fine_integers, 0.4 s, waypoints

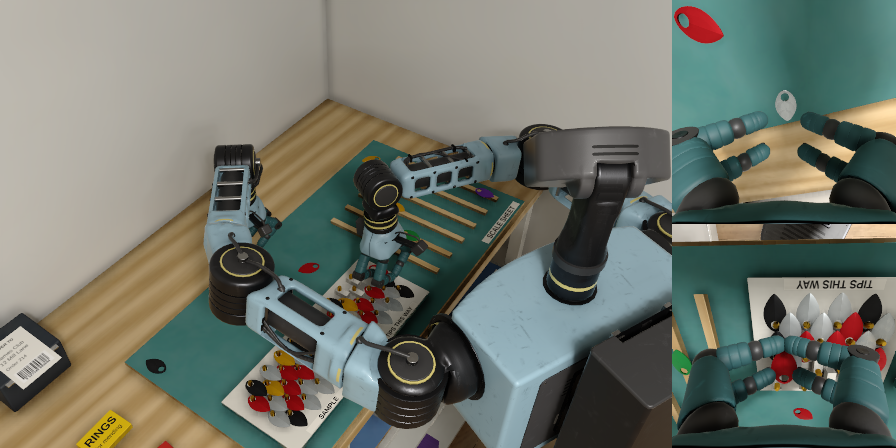R 400 59 53, -9 -5 -99, -42 91 -1, 0, tips 19 -6 109, 19 7 109, -19 16 109, -19 -16 109. L 609 254 47, 3 0 -100, -15 99 0, 27, tips 18 22 109, 19 -22 109, -19 -22 109, -19 22 109. Base. Camera -327 545 1023, 64 -34 -69, -48 -88 -2
40038,5914,5293,6576,-29716,471,0,1860,-597,10908,1857,675,10863,-1857,1623,10893,-1857,-1627,10895,60857,25401,4662,-2355,31071,-15,2750,1841,2189,10913,1857,-2181,10936,-1857,-2166,10916,-1857,2162,10923,0,0,0

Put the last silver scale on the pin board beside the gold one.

39106,10631,4631,6585,-29777,352,0,1861,-451,10830,1857,574,10763,-1857,1336,10753,-1857,-1338,10755,61670,26096,3148,-4640,30742,37,2730,1842,2261,10904,1857,-2162,10932,-1857,-2155,10915,-1857,2109,10918,3,0,-3
